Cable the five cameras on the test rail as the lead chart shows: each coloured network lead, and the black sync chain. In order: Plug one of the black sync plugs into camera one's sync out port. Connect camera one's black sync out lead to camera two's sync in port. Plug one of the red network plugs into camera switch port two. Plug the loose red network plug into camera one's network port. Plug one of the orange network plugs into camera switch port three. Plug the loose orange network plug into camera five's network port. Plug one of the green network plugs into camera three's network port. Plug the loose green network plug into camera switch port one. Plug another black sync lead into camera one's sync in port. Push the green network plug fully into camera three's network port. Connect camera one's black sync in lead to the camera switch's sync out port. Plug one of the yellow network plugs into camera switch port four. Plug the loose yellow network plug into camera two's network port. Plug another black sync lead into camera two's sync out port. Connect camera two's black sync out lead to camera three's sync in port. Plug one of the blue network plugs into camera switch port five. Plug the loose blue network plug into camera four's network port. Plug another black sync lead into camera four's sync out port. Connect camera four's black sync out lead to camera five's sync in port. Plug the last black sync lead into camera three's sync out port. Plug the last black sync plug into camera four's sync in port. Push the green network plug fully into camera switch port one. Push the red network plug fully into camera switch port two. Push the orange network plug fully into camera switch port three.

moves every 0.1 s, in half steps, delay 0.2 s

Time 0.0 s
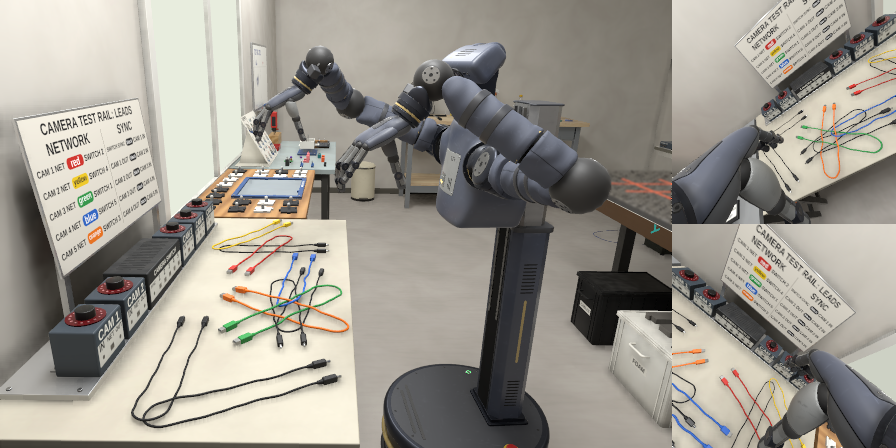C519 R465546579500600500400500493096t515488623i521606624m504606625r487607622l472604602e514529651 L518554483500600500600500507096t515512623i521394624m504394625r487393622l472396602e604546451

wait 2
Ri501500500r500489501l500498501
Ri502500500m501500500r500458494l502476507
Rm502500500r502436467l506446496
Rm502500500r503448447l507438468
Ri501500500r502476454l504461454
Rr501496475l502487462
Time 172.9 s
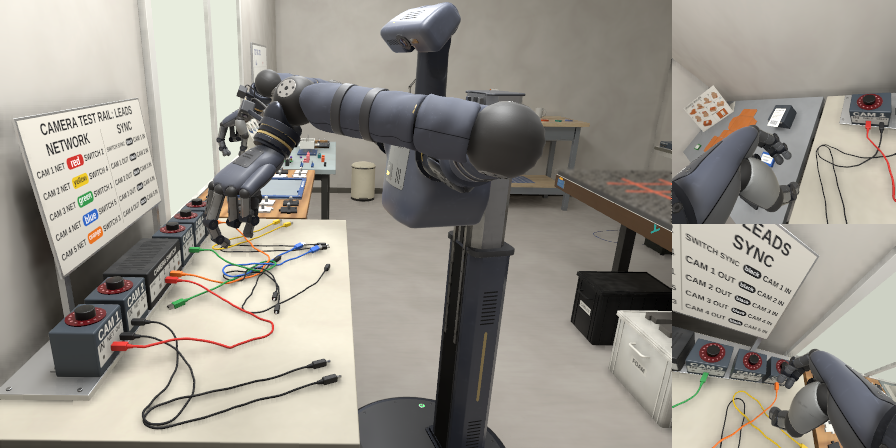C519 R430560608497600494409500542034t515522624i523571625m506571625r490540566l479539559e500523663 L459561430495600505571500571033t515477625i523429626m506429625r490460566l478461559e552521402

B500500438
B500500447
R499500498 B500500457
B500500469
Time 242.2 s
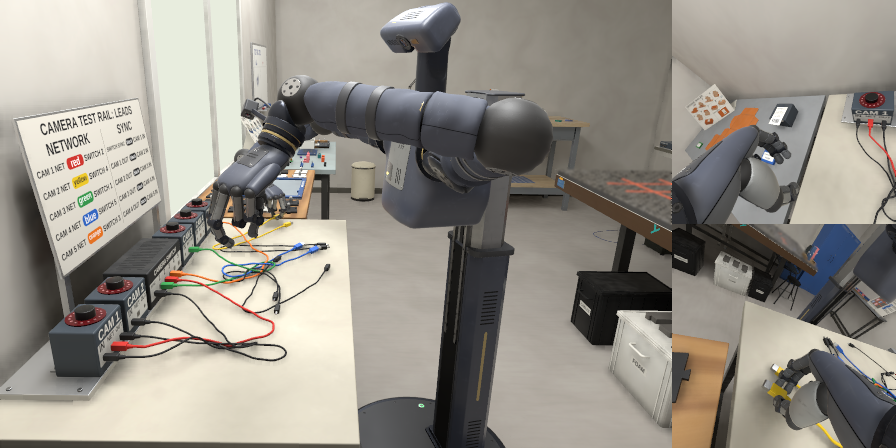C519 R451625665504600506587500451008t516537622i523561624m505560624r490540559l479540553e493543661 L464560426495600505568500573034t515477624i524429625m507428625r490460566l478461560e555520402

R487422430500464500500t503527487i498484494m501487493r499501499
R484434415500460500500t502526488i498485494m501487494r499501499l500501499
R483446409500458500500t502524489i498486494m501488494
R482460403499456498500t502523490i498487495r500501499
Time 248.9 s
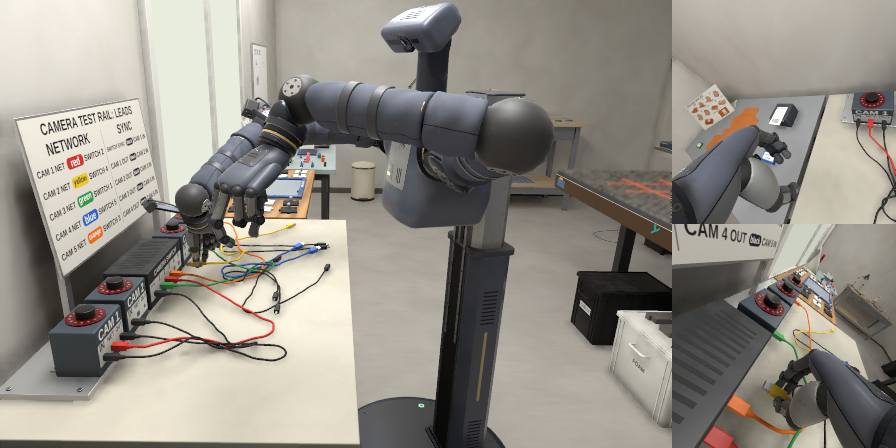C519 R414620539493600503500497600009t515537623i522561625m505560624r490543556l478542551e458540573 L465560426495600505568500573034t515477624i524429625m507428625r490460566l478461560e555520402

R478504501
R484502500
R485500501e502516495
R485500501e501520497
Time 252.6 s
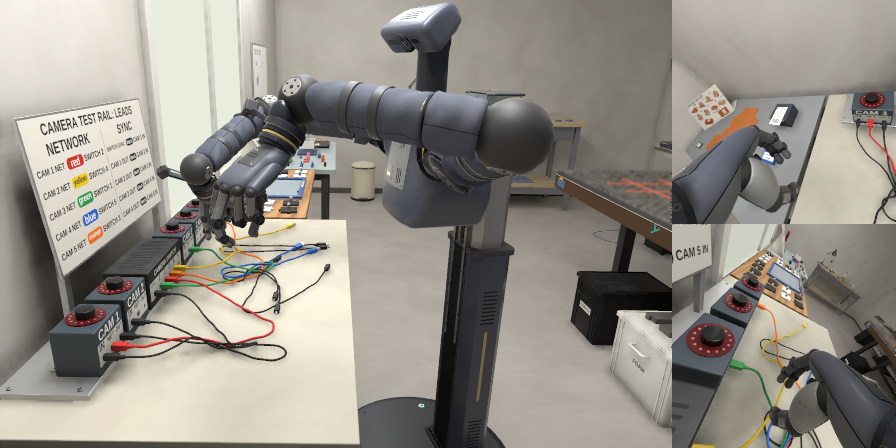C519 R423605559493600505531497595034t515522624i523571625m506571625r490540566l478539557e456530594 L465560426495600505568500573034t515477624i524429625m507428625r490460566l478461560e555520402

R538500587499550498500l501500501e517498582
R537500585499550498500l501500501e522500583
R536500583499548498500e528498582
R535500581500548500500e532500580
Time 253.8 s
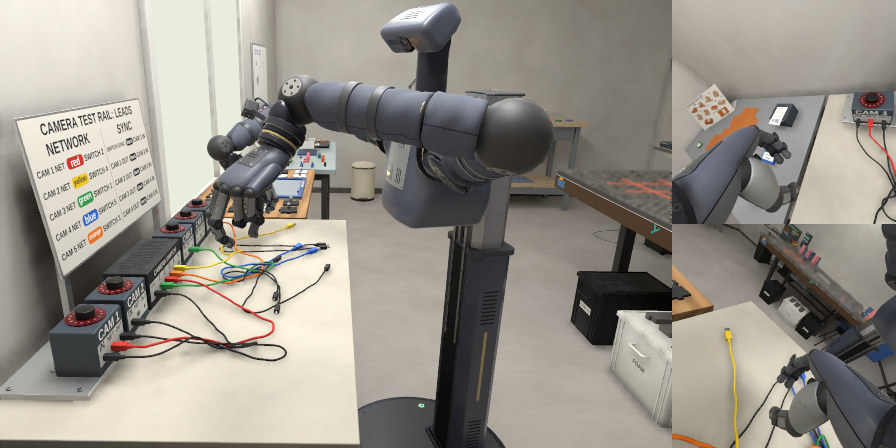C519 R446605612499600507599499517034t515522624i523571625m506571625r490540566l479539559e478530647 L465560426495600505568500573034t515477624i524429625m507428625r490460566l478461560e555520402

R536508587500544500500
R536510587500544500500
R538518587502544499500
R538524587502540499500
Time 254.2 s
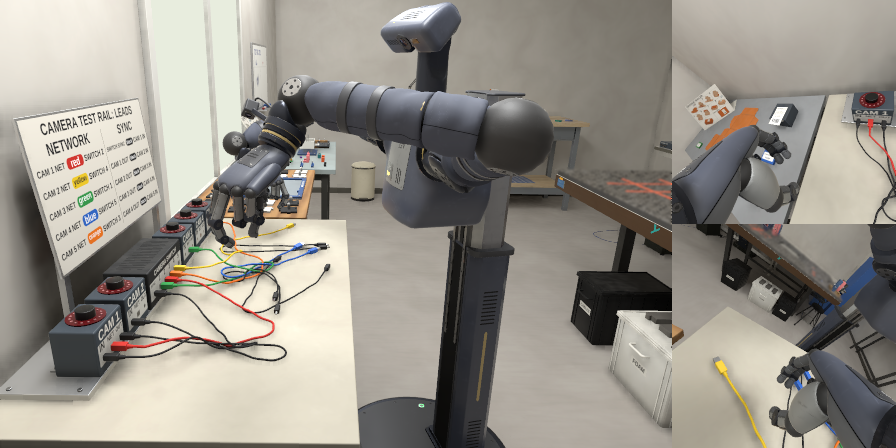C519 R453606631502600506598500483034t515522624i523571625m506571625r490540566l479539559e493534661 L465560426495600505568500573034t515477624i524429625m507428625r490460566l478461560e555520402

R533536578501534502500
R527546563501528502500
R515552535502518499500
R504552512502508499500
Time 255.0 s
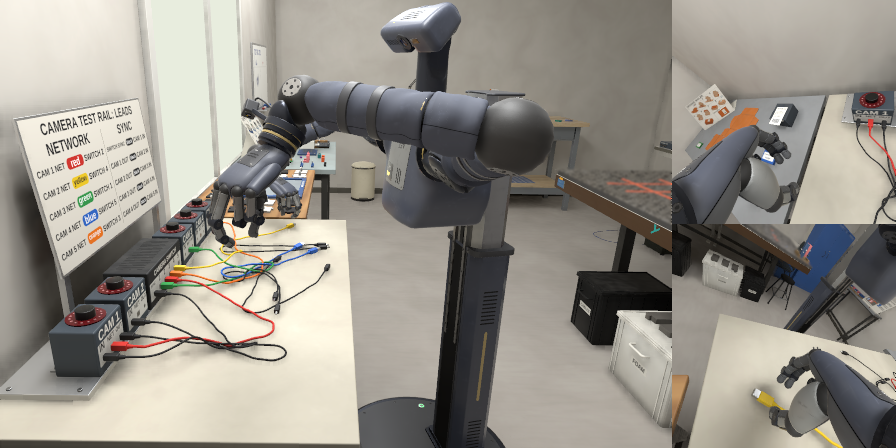C519 R463622654504600506584500446034t515522624i523571625m506571625r490540566l479539559e507541668 L465560426495600505568500573034t515477624i524429625m507428625r490460566l478461560e555520402

hold
hold
hold
hold
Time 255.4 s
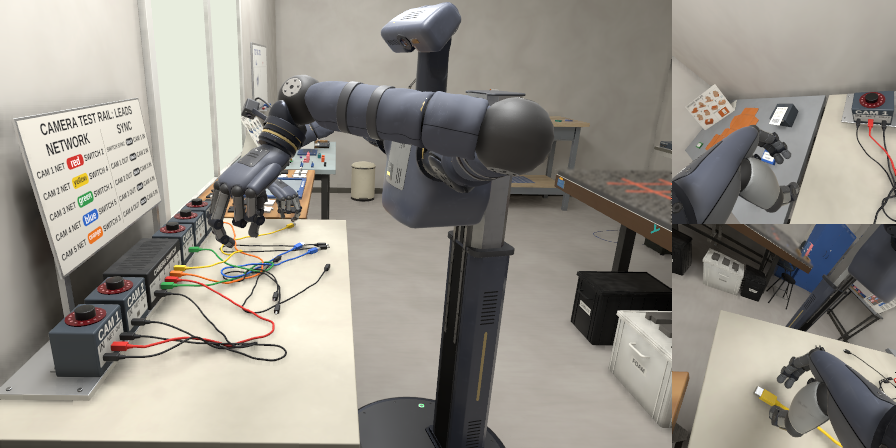C519 R463624654504600506585500447034t515522624i523571625m506571625r490540566l479539559e506541668 L465560426495600505568500573034t515477624i524429625m507428625r490460566l478461560e555520402

R504514503t500504500i500496500m500495500
R506526503
R504532503t500504500i500495500m500495500e496512497 Le500500500
R501528502t500504500i500496500m500497500
R501522502t501507499i500497499m500497499r500500499
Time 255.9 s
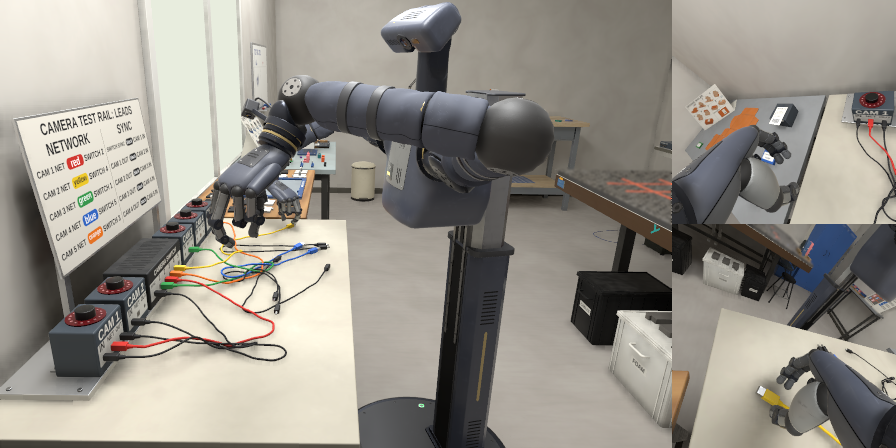C519 R463627654504600506585500447028t515525624i523568625m506568625r490540566l479539559e506542668 L465560426495600505568500573034t515477624i524429625m507428625r490460566l478461560e555520402

R500512500t500502500i500499500m500499500r500501500
Rt501506499i500497500m500496499r500500499
Rt501512496i499493498m500493498r500500497l500500498
Rt501516495i499491498m500492498r500500497
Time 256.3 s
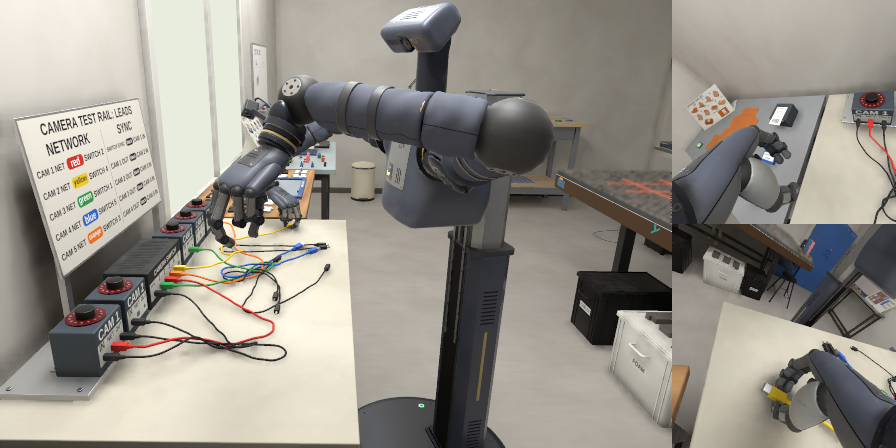C519 R464631654504600506585500447019t515531624i523564625m506564624r490540566l479539559e504543667 L465560426495600505568500573034t515477624i524429625m507428625r490460566l478461560e555520402

R500502500t499495501i501503500m500504501r500500501l500500501
Rt499492502i501504501m500506502r500500502l500500502
Rt499491502i501505501
Rt500507499i500497500m500498500
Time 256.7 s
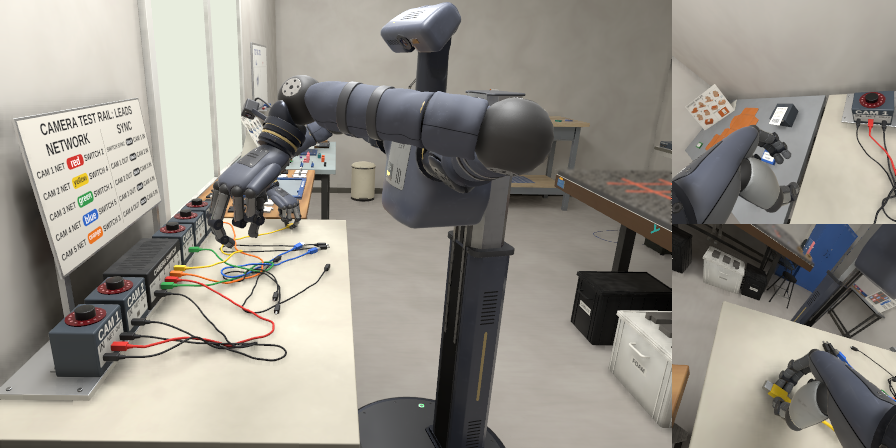C519 R464631654504600506585500447011t516535623i523561625m506561624r490540564l479539558e504543667 L465560426495600505568500573034t515477624i524429625m507428625r490460566l478461560e555520402

R500502500t502524492i498488497m499490497r500500497l501500497
Rt504537483i497481493m499483493
Rt504532484i497483493m499484493r500500497
R501494502i498482493m499483492r500500497l501500497
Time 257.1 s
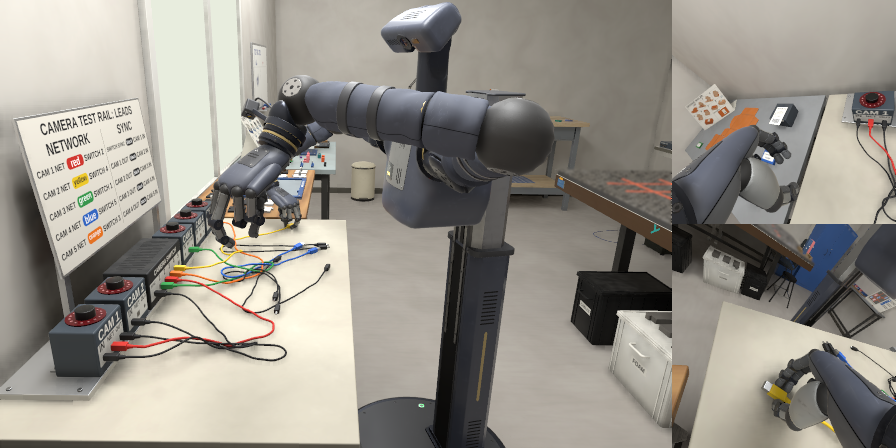C519 R464631654504600506585500447011t515535623i524562625m506561624r490540565l479539559e504543667 L465560426495600505568500573034t515477624i524429625m507428625r490460566l478461560e555520402

R507474508
R519454522t504530485m500484492r500500497
R540440549t503527487i497484494m502486494r500500497l500500498
R538438550498498501500t503524490i496486495m502488495l500500498
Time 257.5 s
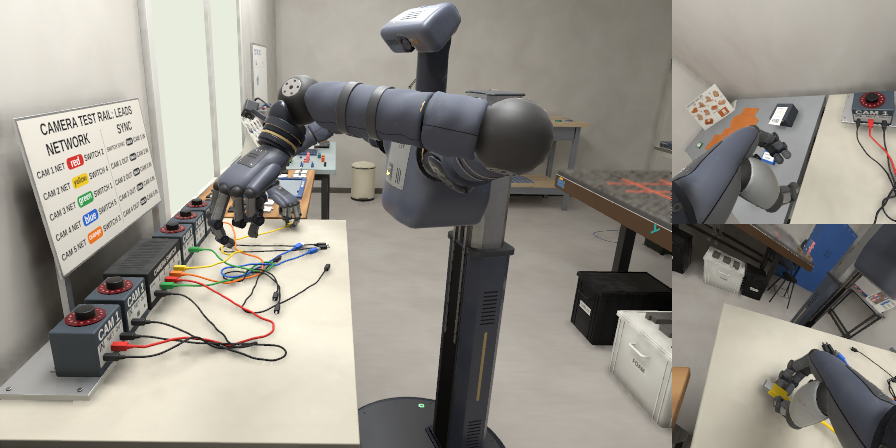C519 R464629655504600506585500447008t516538623i524561625m503559624r490540561l479539555e506543668 L464561426495600505568500573034t515477624i524429625m507428625r490460566l478461560e555520402

R499440510500486500500t501520492i497488496m501490496r500501497l500500498
R458446464502474499500t501521492i497488496m500489495l500501498
R440454430501464497500
R445462416499458498500t501519493m500490496r499501499
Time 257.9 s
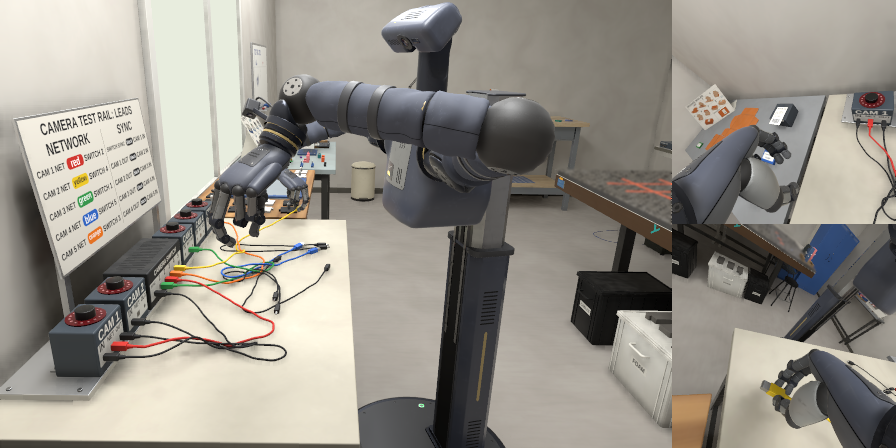C519 R469616662502600505587501450007t517538623i524561625m505559625r491540558l479539553e516543672 L465560427495600505568500573034t515477624i524429625m507428625r490460566l478461560e555520402

R461460412500456500500t500511496i498492498m501493498l500501499
R477456410500458500500t500512496r499501499
R484454411500462500500t500513495i498491497r500502499
R486456415500472500500t500514495m500492496l500501500e454480473
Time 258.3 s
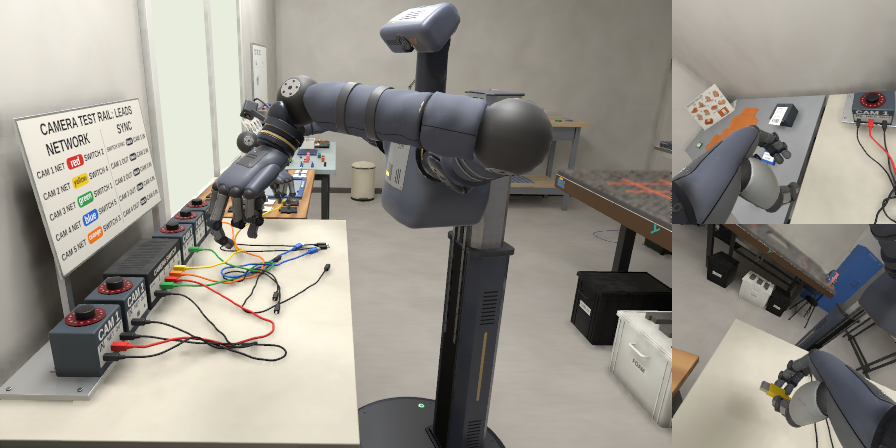C519 R458607645502600507597500478008t517537623i524561625m505559625r490541557l479541551e503540667 L464561426495600505568500573034t515477624i524429625m507428625r490460566l478461560e555520402

R487462421500486500500t500513496m499492497e455478472
R490470439500494500500t500511497i499493498m499493497
R496484471t500509497i499494498m500495498
Rt500508498i500495499
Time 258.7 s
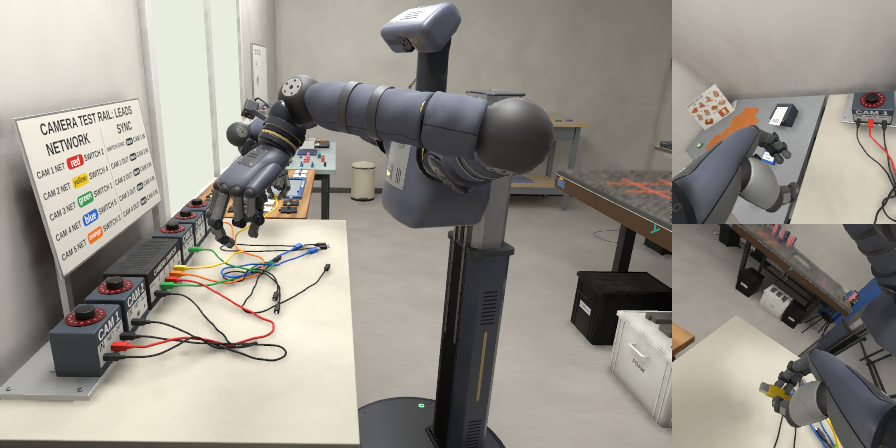C519 R455598627500600507600500498008t516536624i523560625m506559625r490543556l478542551e494536661 L465560426495600505568500573034t515477624i524429625m507428625r490460566l478461560e555520402

R501500502
Rt499507498i499496499
Rt499507498m500496499
Rt499506498m500497499r500500501
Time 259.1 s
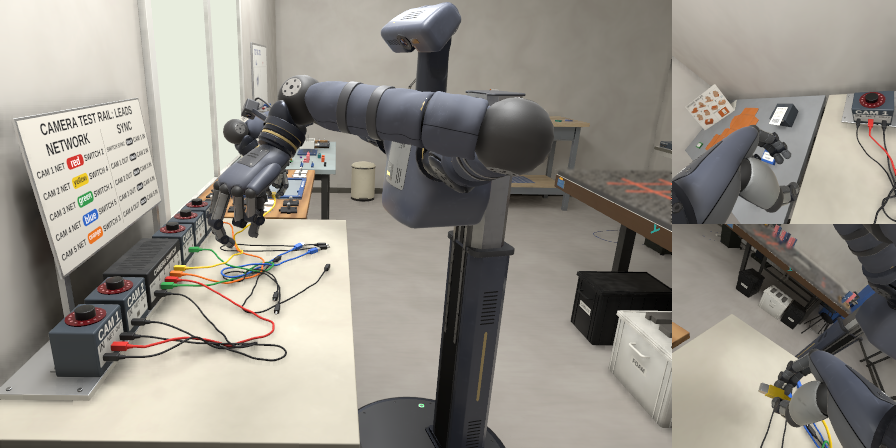C519 R454596623500600507600500499009t516535624i524559625m506559625r490543556l478542551e491535660 L465560426495600505568500573034t515477624i524429625m507428625r490460566l478461560e555520402

Ri500497499l501499501
Rt499505498r500499502l501499502
Rr500499502
Ri499498499 B500500503
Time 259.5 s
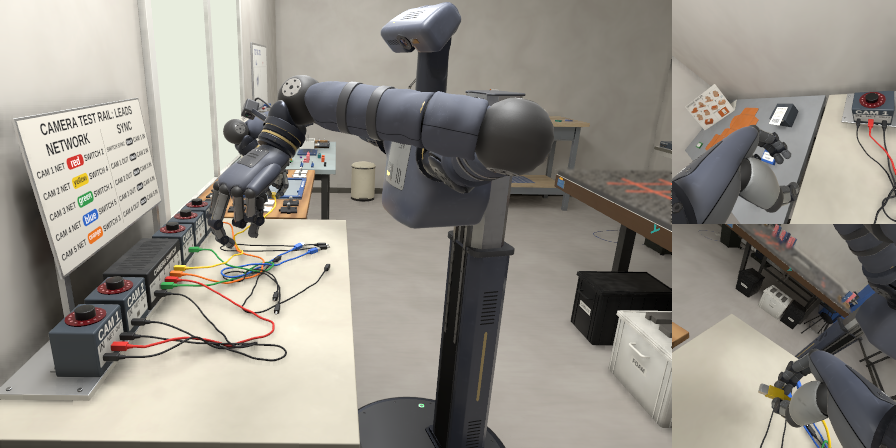C519 R454596623500600507600500499010t516535624i524559625m506559626r490543556l478542551e491535660 L465560426495600505568500573034t515477624i524429625m507428625r490460566l478461560e555520402

Rt500507498i499497499l500500501 B500500512
Rt500508498m500496498 B500500524
Rt500509498i499496499m499495498r500501499l500500499 B500500537
R500500496r500501498 L503500496 B500500548
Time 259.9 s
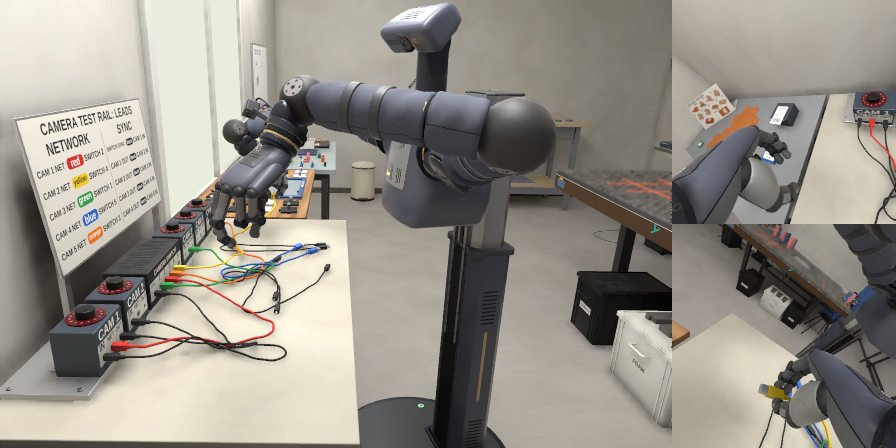C519 R453596622500600507600500501010t516534624i524559625m507559626r490542558l479541553e490535659 L466560425495600505567500574034t515477624i524429625m507428625r490460566l478461560e557520402

Rl500501498 B500500557
L504500498 B500500565
R500498500t500507498m500496499 B500500571
Rt500506498l501500501 L502500499 B500500576
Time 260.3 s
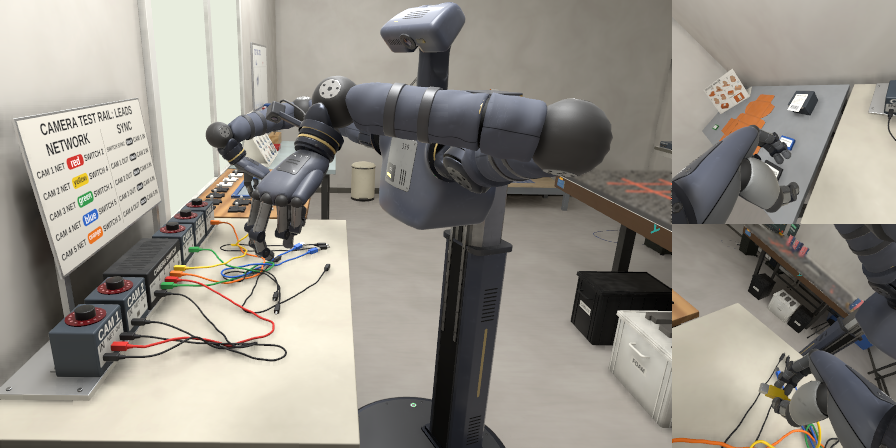C519 R443596605499600507599500514009t516535624i524560625m506559625r490543557l478541552e475535647 L483560412495600504557500582034t515477624i524429625m507428625r490460566l478461560e575520402

Ri500496499r500499501l501499501 B500500577
R501500497t500505498i500497499m500497498r500499502l501499502 B500500577
Rt500505499 B500500575
R500500500r500500502l500499502 B500500571
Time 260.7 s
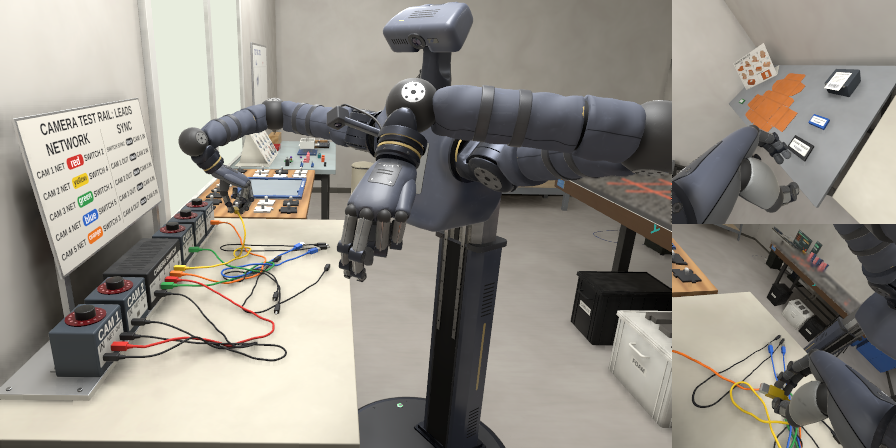C519 R432596576497600507593500536010t516535624i524559625m506559626r490543557l479542552e453535624 L513560397494600503537500593034t515477624i524429625m507428625r490460566l478461560e606520407

Rt500506498 B500500564
Rt500508498i499497499 B500500556
R499500503t500507498r500500499l500501499 B500500547
B500500536
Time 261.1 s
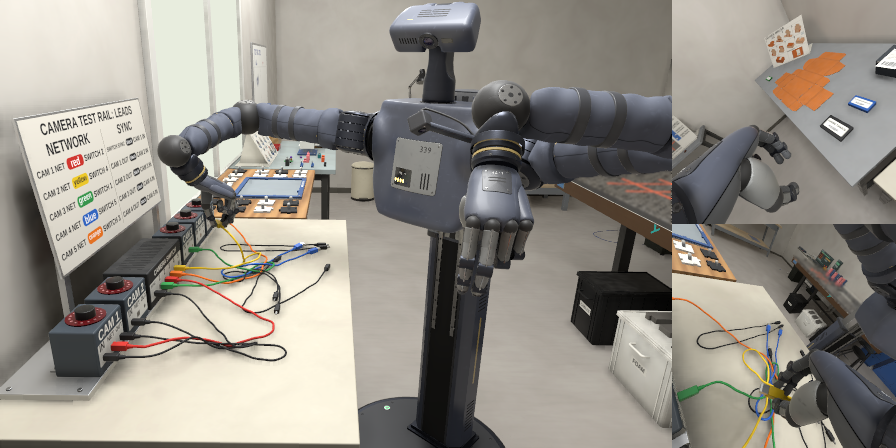C519 R427596546496600506584500555010t516534625i524559625m506559625r490542559l479540554e438535598 L545561388493600501517500599034t515477624i524429625m507428625r490460566l478461560e634520418

R499500503t500507498m500496499 L496500502 B500500523
R499500503 B500500510
R500500504 L496498500
hold
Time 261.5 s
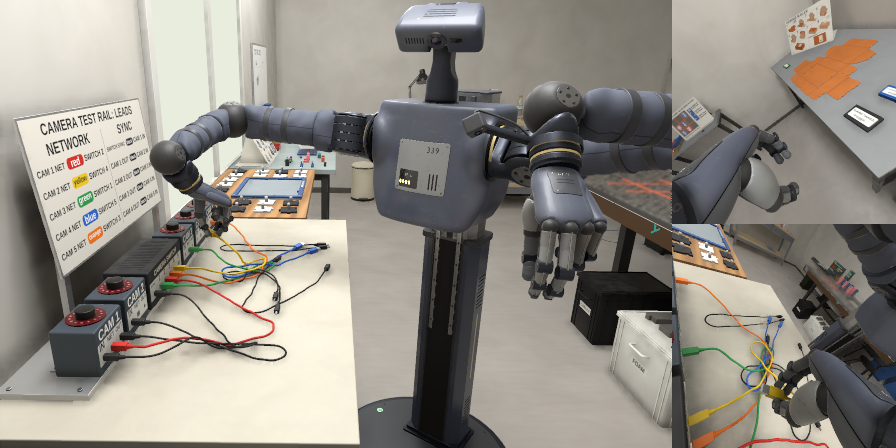C519 R428596531495600505577500564010t515535624i524559625m506559625r490542559l478541553e432535583 L562561387493600501505500600034t515477624i524429625m507428625r490460566l478461560e647520427

Rt501506498
hold
Rm500497498
hold
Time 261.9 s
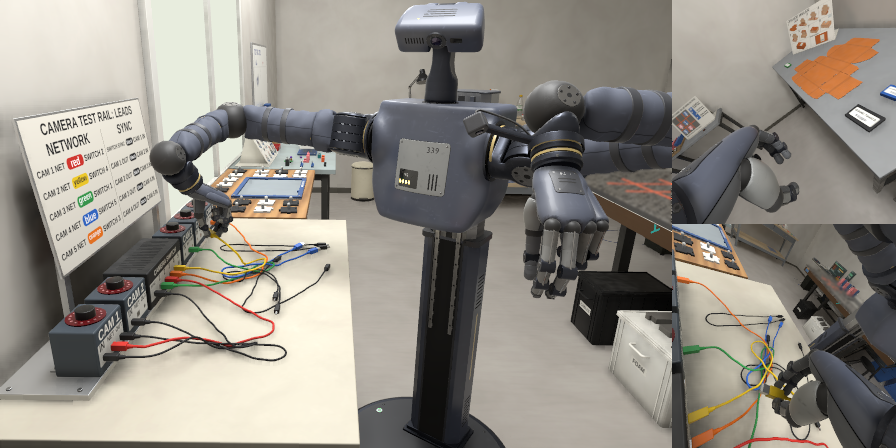C519 R428596531495600505577500564010t515535624i524559625m506559626r490542558l478541553e432535583 L562560387493600500505500600034t515477624i524429625m507428625r490460566l478461560e647520427

Rt501507498m500496498
Rt501508498
Rt501509498i499496499r499500499l500500499 L501500502
R501500497r499501498 L500500500
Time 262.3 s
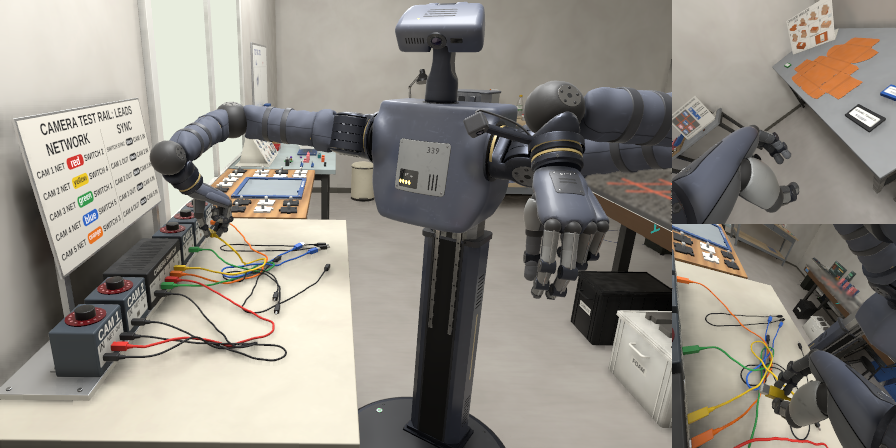C519 R428596531495600505577500564010t516535624i524559625m506559625r490542558l478541553e432535583 L562560387493600501505500600034t515477624i524429625m507428625r490460566l478461560e647520427

R501506477500498500500
R499514448500496500500t500507498
R497518422500484500500t500506498i500497499m500497499
R496518409500468500500t500505498r500500501
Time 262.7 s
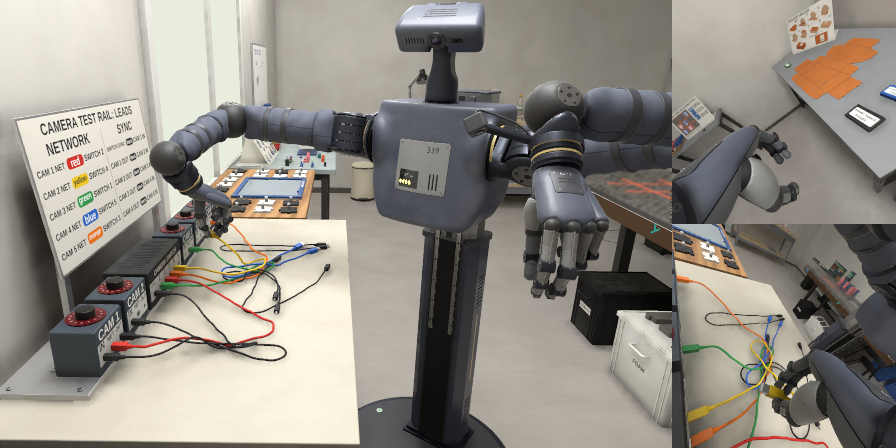C519 R428596529495600505577500564009t516535624i523559625m506559626r490543557l478541552e432535581 L562560387493600500505500600034t515477624i524429625m507428625r490460566l478461560e647520427

R499516405500458500500r500499502l501500501e496480391
R499514410498454501500t501506498e503478392
R499510414498452501500t501508498i499496499m500496498e509486399
R500516416500450500500t501511497i499495499m500494498r500500499e517488400
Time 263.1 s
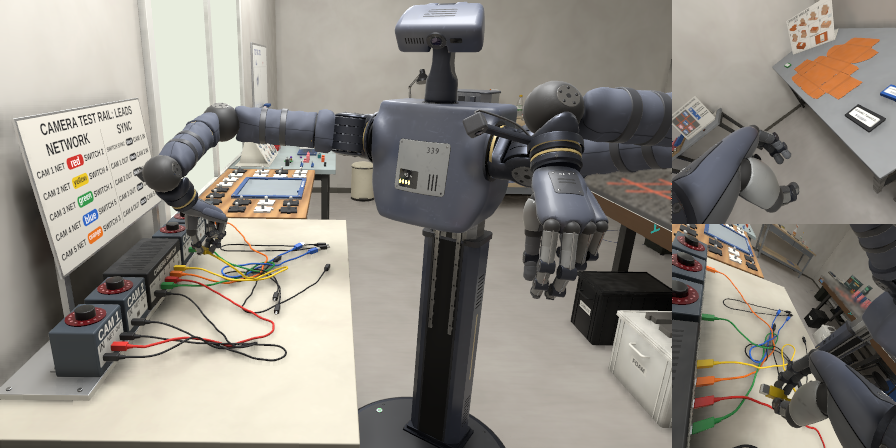C519 R427600511495600505562500578010t515535624i524559625m506559626r490542558l478541552e430534560 L562560387493600500505500600034t515477624i524429625m507428625r490460566l478461560e647520427

R498522417500450500500r500501498l500500499e523488404
R497528418498452501500t501509497m500495498
R495540428498458501500t500509498r500501498l500501498
R491550441498464501500t500507498i499496499m500496498
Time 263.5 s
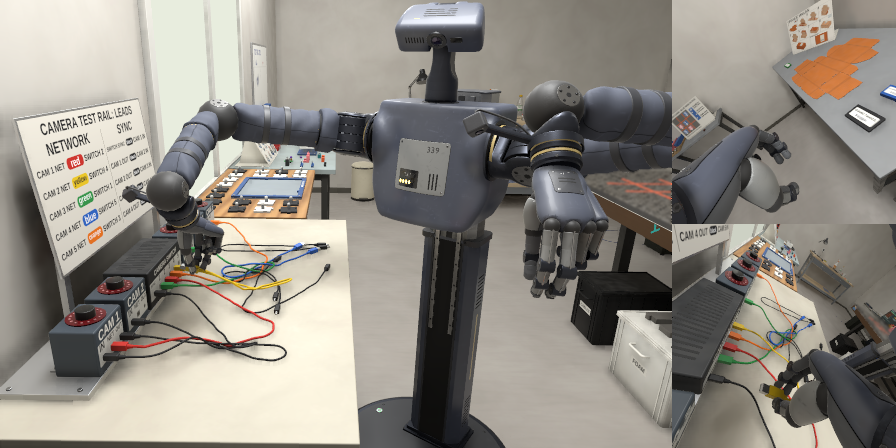C519 R427604492494600502530500595009t516535624i524559626m506559626r490542558l478541553e433531538 L562560387493600500505500600034t515477624i524429625m507428625r490460566l478461560e647520427

R479550466500474500500t500506499i499497499r500500501l501500500
R467540486500486500500t500505499m500497499l501499502
R465524498498494501500t500504499i500498499r500499503l501499503
R471510502m500498499r500499503l500499503
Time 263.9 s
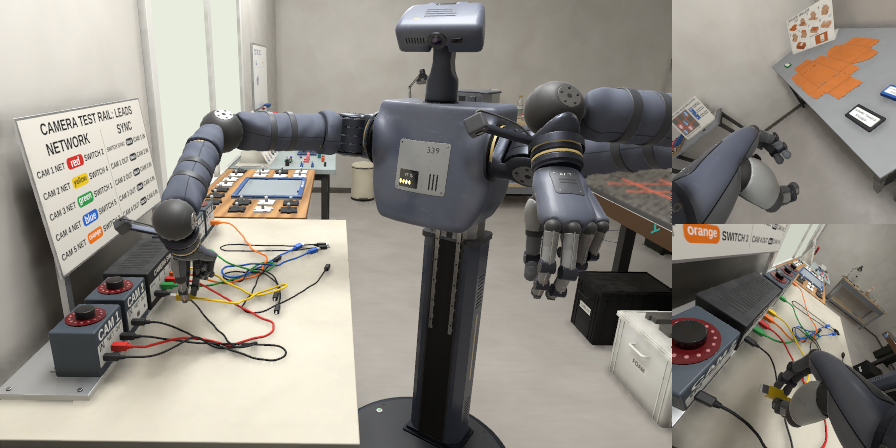C519 R425614479493600501503499600009t515534625i524559626m506559626r490543556l478542551e438536525 L562560387493600501505500600034t515477624i524429625m507428625r490460566l478461560e647520427

R483502502t500504499r500499503l500499503
Rr500499503
Rt500503499i499499500l501499502
R500500500r500499502l501500502
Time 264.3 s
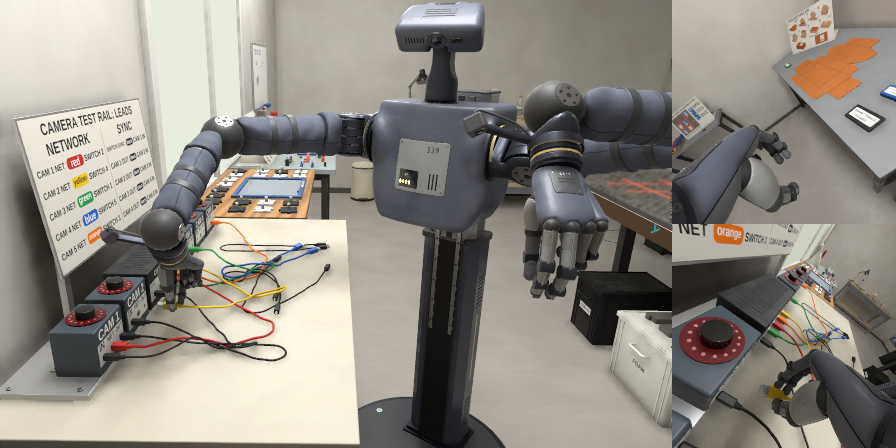C519 R418617479493600500500500600010t515534625i524559625m506559626r490541561l478540555e438539524 L562560387493600500505500600034t515477624i524429625m507428625r490460566l478461560e647520427

Rr500500502
hold
Rt500504499r500500501l500500501
Rt500505499i500498499
Rr500500499l500500499
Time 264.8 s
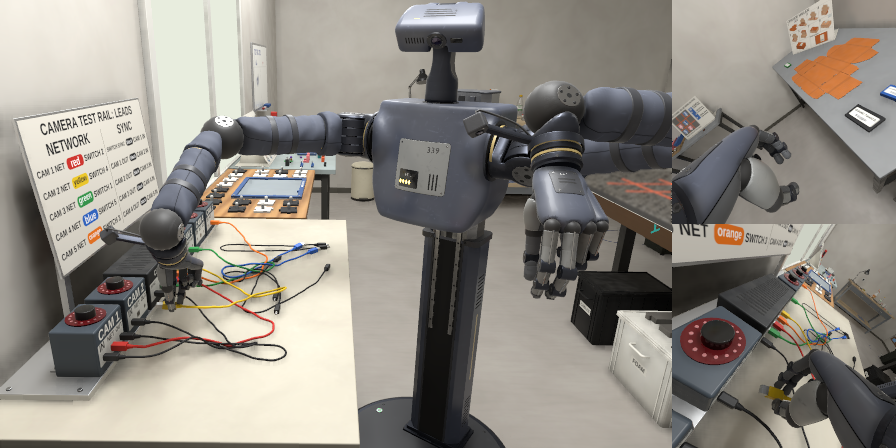C519 R418617479493600500501500600011t515533625i523559626m506559626r490541564l479540557e438539524 L562560387493600501505500600034t515477624i524429625m507428625r490460566l478461560e647520427

R497500504500502500500 L503500501 B500500502
R498500508 L507500501 B500500505
R497500511500502500500m500497499r500500499 L512500501500498500500 B500500510
R495498512500502500500 L516500500500496500500 B500500514
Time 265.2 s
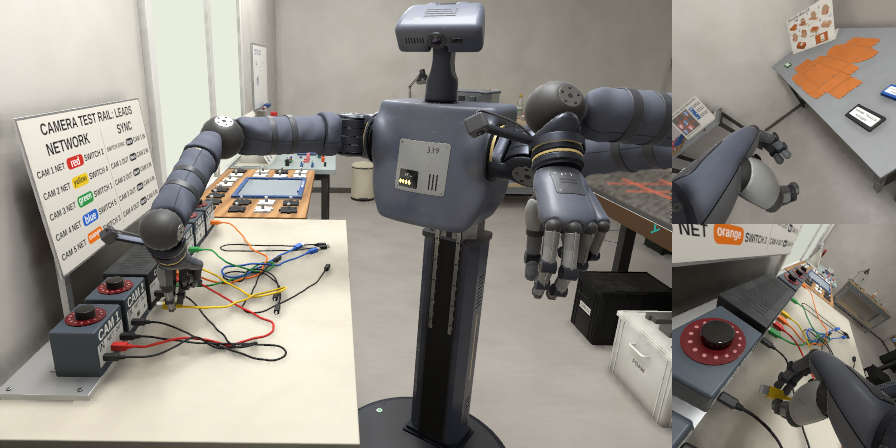C519 R418617479493600500501500600010t515534625i524559625m506559626r490541563l479540557e438539524 L563560387493600501505500600034t515477624i524429625m507428625r490460566l478461560e647520427

R493498517500504500500 L520500498500496500500 B500500517
R490500524500504500500 L518500499 B500500519
R489500531500506500500 L514498501500498500500 B500500520
R485500535500506500500 L510498501 B500500521
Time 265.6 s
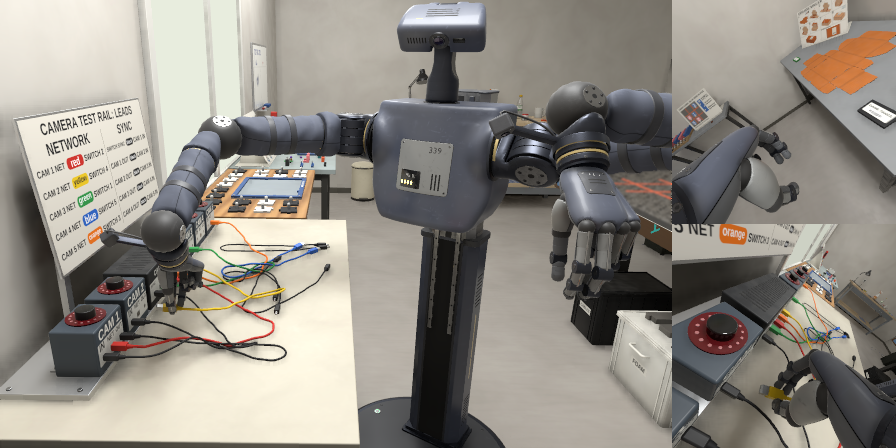C519 R420617476493600500499500600010t515534625i524559625m506559626r490541562l479540557e438538521 L573561387493600500498500600034t515477624i524429625m507428625r490460566l478461560e653522431

R482500539500508500500t500504499m500498499 L505500502500498500500 B500500522
R482498539500508500500 L503500501 B500500522
R485498540502508499500r500500501 B500500520
R483500541502508499500 L497500499 B500500517
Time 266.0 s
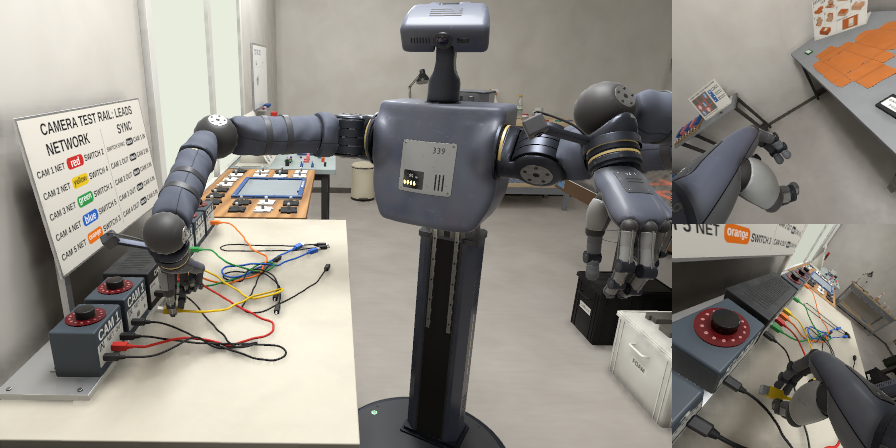C519 R420617474493600499498500600010t515534625i524559625m506559626r490541562l479540557e436538520 L585560388493600499490500600034t515477624i524429625m507428625r490460566l478461560e661523438

R482502539500508500500 L491500500500502500500 B500500515
R485500535500506500500 L488500499 B500500512
R488500529500506500500m500497499 L486498499500502500500 B500500508
R490500524 L485500497500502500500 B500500504
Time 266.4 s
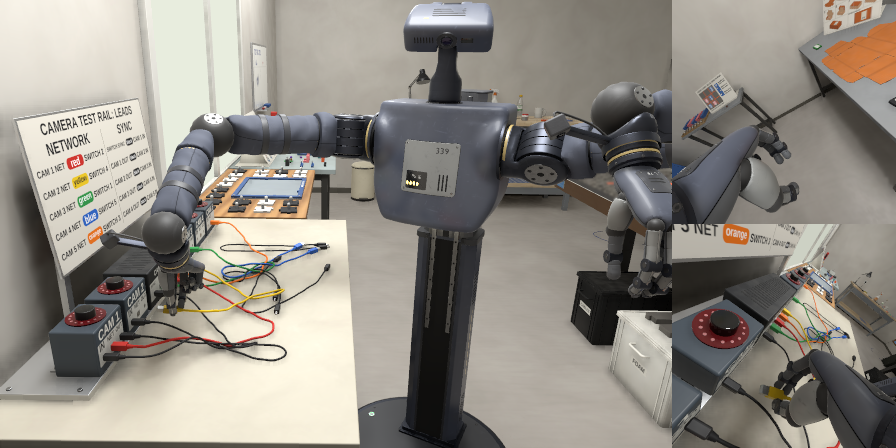C519 R420617475493600500498500600010t515534625i524559625m506559626r490541563l479540557e434537520 L591560389493600499486500599034t515477624i524429625m507428625r490460566l478461560e667523443

R490500519500504500500 L483500498500504500500
R492500515500504500500 L483500498
R495500512 L488500499500502500500
L495500498
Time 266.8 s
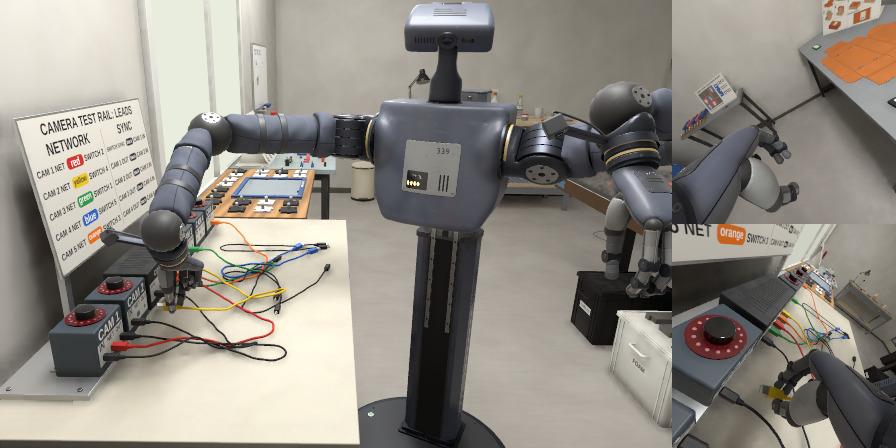C519 R419617478493600500500500600010t515534625i524559625m507559626r490541563l479540557e432537522 L590560389493600499487500599034t515477624i524429625m507428625r490460566l478461560e666521443

R501498502
hold
hold
Rt501504499l500500501
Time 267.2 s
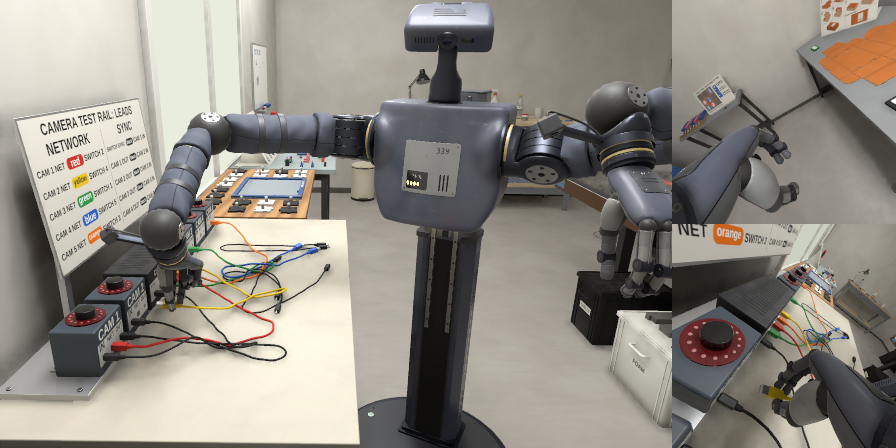C519 R418617480493600500501500600010t515534625i524559625m507559626r490541563l479540557e431537524 L589560388493600500488500599034t515477624i524429625m507428625r490460566l478461560e665520442

hold
hold
hold
R487510500499526489500
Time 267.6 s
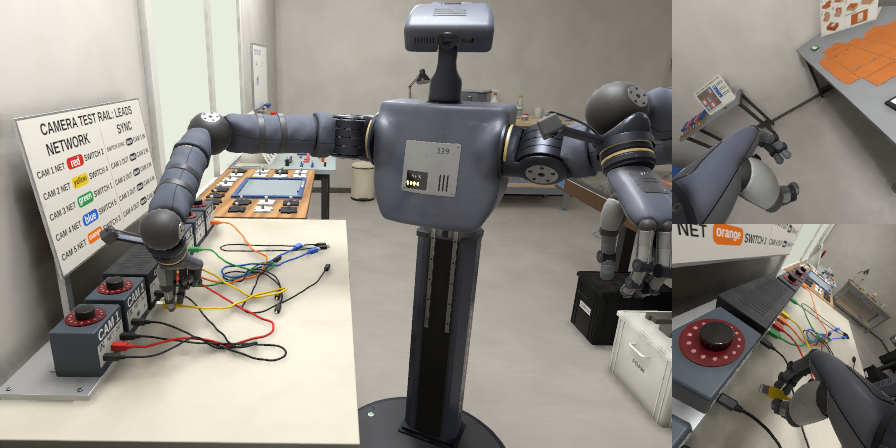C519 R418617480493600500501500600010t516534625i524559625m507559626r490541563l478540557e431536524 L589560388493600499488500599034t515477624i524429625m507428625r490460566l478461560e665520442

R472518499498550479500
R464522501498538483500
R464518501
R470510503
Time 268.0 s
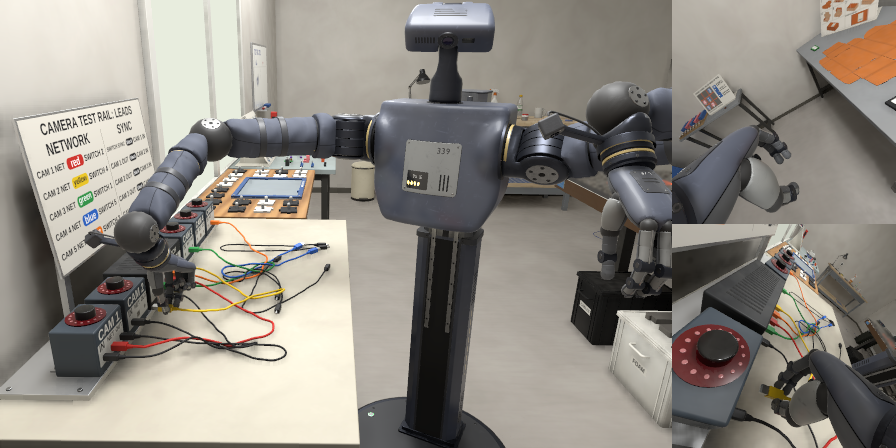C519 R415619479502600500523500597010t516534625i524559625m507559626r490541563l478540557e432540522 L589560388493600499488500599034t515477624i524429625m507428625r490460566l478461560e665520442

R478502501
R482500501
R484502500
R487502500
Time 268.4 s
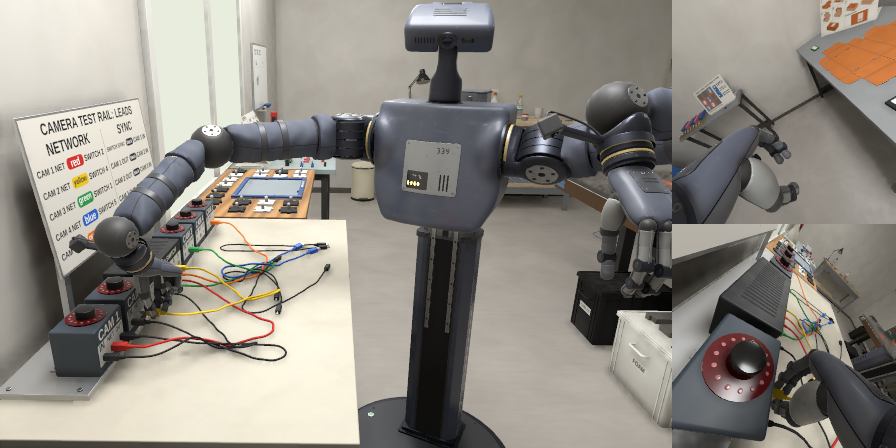C519 R409621480503600499525500597010t516534625i524559625m507559626r490541563l478540557e433543520 L589560388493600499488500599034t515477624i524429625m507428625r490460566l478461560e665520442

R485500501
hold
Rt501504499
Rl501500499
